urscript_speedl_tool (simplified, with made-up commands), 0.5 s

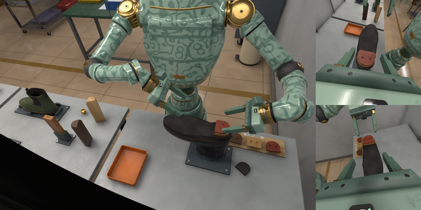R 27 554 500, 76 61 -25, -30 -1 -95, 80. L 188 599 442, -79 55 26, 31 0 95, 74. Base. Camera 887, -8 74 67, 99 11 0

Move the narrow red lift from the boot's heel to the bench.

right: speedl(in_tool([0.000, 0.000, 0.000, 0.00, 0.00, 0.00]), a=5)
right: rq_move(69)
left: speedl(in_tool([-0.014, 0.001, 0.025, -0.01, 0.00, 0.00]), a=5)
left: rq_move(90)
set_base([0.000, 0.000, 0.000])
